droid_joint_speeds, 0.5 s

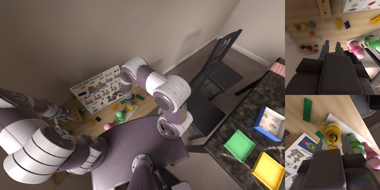R joints -28 26 59 78 -4 16 135, 366 -32 152, 1 -1 -100, -97 24 -2, 53. L joints 36 4 64 83 0 29 -36, 330 383 245, -1 -1 -100, 0 -100 1, 24. Torso joints 830. Base. Camera 4 -18 937, 44 -15 -89, -32 -95 0

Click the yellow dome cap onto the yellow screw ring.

[0.44, -0.17, -0.04, 0.14, 0.04, 0.06, -0.31, 0.25, 0.00, 0.01, 0.00, -0.01, 0.00, 0.00, 0.00, 0.75, 0.000, 0.000, 0.000, 0.000]
